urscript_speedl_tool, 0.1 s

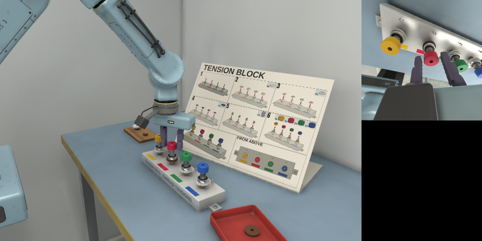R -38 334 752, -1 100 0, 91 1 -41, 35. Camera 427, 0 34 94, 100 0 0

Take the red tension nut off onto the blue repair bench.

speedl(in_tool([0.037, 0.004, -0.001, 0.02, 0.02, 2.16]), a=5)
rq_move(130)
